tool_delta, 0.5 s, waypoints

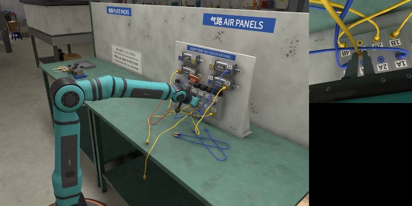R 262 589 1282, 66 56 51, -61 0 79, 12. Base. Camera 1597, 0 41 91, 100 0 0

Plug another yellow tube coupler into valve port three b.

R506500514500500500488 B500500500
